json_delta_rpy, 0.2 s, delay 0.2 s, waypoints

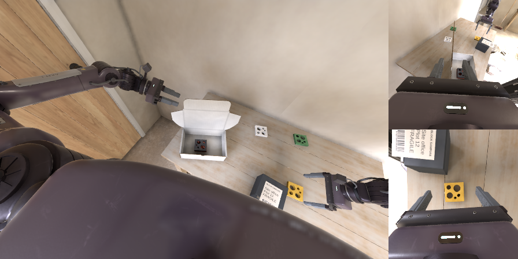R 347 -426 877, 2 42 -91, 100 -5 0, 110. L 476 237 1072, 22 -88 -43, -96 -27 6, 45. Base. Camera 117 23 1501, 48 17 -86, 34 -94 0

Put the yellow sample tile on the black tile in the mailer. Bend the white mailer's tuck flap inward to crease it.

{"right": {"position": {"x": 0.3, "y": -0.7, "z": -30.2}}, "left": {"position": {"x": 3.8, "y": -9.9, "z": -5.1}, "rotation": {"roll": -0.2, "pitch": 0.3, "yaw": 0.5}}, "base": {"forward": -0.1, "left": -0.1, "turn_left": 0.0}}
